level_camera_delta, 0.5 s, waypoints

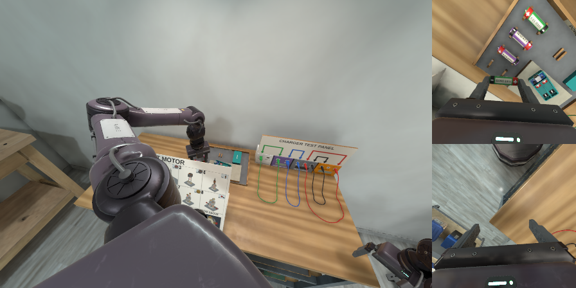R 518 622 63, 0 100 0, -57 0 82, 110. L -90 615 518, 0 100 0, 94 0 34, 63. Base. Head 55 43. Camera 704, 0 68 73, 100 0 0

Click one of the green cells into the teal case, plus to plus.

R500500500500500500500 L552498500500394499490 B500500500 E499500
